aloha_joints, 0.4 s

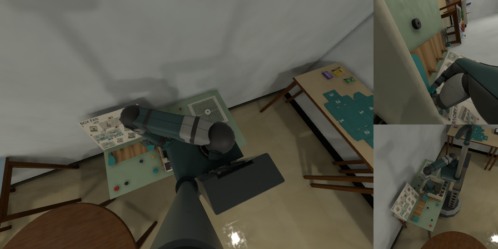R joints -53 86 106 -60 -47, 343 352 796, 54 -1 -84, 2 100 0, 3, tips 16 33 124, 16 60 125, 7 44 66. Torso joints 865. Base. Camera -8 152 1791, 34 -13 -93, -37 -93 0
[-0.925, 1.504, 1.854, -1.049, -0.817, 0.04, 0.016, 0.033, 0.124, 0.016, 0.060, 0.125, 0.007, 0.044, 0.066, 0.865, 0.000, 0.000, 0.000]

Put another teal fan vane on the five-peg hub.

[-0.926, 1.490, 1.869, -1.050, -0.817, 0.00, 0.016, 0.040, 0.122, 0.016, 0.053, 0.123, 0.007, 0.044, 0.063, 0.865, 0.000, 0.000, 0.000]
